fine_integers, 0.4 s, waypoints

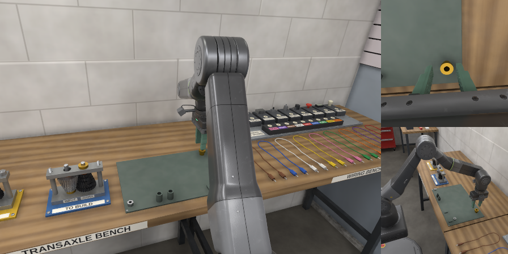R 642 -179 56, 0 0 -100, 100 -3 0, 41. Base. Camera -138 215 564, 82 -36 -45, -38 -92 6
64171,-17918,5593,-22546,-21806,10,4087,0,0,0

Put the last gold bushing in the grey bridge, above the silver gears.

64496,-19534,4425,-22580,-21847,40,4087,-15,15,0
